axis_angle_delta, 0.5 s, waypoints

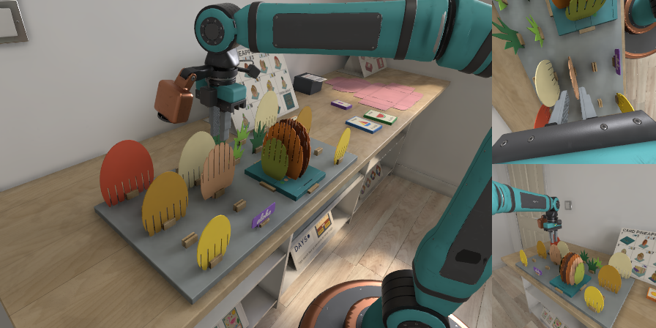R 473 341 201, 0 0 -100, -95 -30 0, 20. Camera -91 628 520, 71 -46 -53, -51 -86 6

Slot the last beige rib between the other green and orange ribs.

position: 0.0 0.1 -3.2; rotation: -0.11 0.04 0.99 1.0
